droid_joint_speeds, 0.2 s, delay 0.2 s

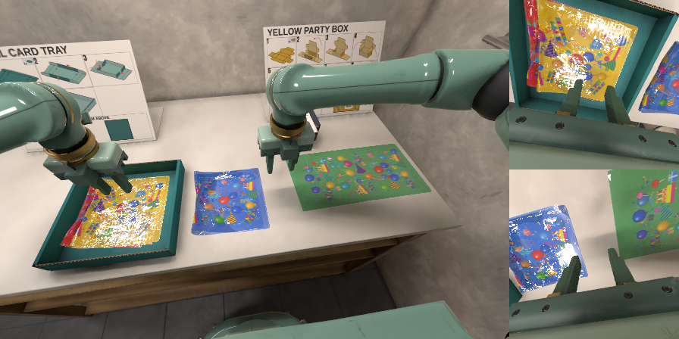R joints 103 32 -101 106 118 -96 102, 470 -117 890, 0 0 -100, 2 -100 0, 44. L joints 87 58 -80 116 119 -112 93, 454 265 900, 0 0 -100, -2 -100 0, 36. Torso joints 266. Base. Head -8 53. Camera 170 -10 1292, 60 -8 -80, -14 -99 0

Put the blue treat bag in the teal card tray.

[-0.09, 0.56, 0.07, -0.09, -0.03, -0.06, -0.74, 0.57, 0.02, -0.45, -0.13, -0.08, -0.11, 0.04, 0.36, 0.67, 0.000, 0.000, 0.000, 0.00, 0.00, 0.00]
